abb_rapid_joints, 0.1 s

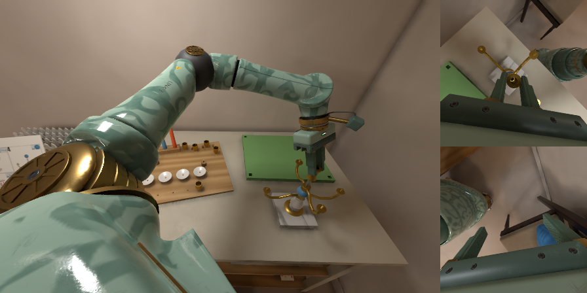R joints -2 8 25 113 139 139 72, 304 -399 772, 0 0 -100, 58 -82 0, 110. L joints 111 36 -110 87 146 -75 143, 520 121 1043, -7 -43 -90, -99 15 1, 25. Torso joints 345. Base. Head 50 41. Camera 118 65 1389, 48 58 -66, 77 -64 0
T_ROB_R: MoveAbsJ [-2.3,8.0,24.7,113.5,138.6,138.6,71.7], vmax, fine, tool0;
T_ROB_R: g_MoveTo 110.0;
T_ROB_L: MoveAbsJ [110.6,36.1,-110.2,87.3,145.5,-75.2,143.3], vmax, fine, tool0;
T_ROB_L: g_MoveTo 25.3;
Set_torso [344.6];
Set_base [0.0,0.0,0.0];
Set_head [50.1,41.1];

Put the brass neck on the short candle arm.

T_ROB_L: MoveAbsJ [110.1,36.1,-110.3,87.4,145.0,-74.6,143.1], vmax, fine, tool0;
T_ROB_L: g_MoveTo 18.7;
Set_base [0.1,0.0,0.0];
